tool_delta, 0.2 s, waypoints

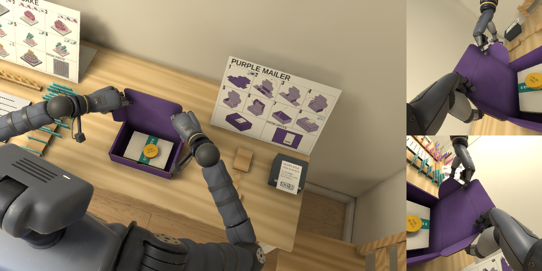R 15 1064 562, -1 85 52, -61 -42 67, 29, tips 14 15 125, 15 76 125, 6 43 74, -10 40 66, -22 39 60. L -191 1064 625, 30 86 42, -89 41 -20, 31, tips 14 -14 125, 15 -77 125, 6 -43 74, -10 -40 66, -22 -39 60. Base. Camera 1265, 8 89 44, 100 -9 0

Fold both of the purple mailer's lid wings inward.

R508507502507490517499t504501500i499503501m500500499r500501500l500500499 L506493502493490482499t504497500i500499500m500500499r500500500l500500500 B501500500
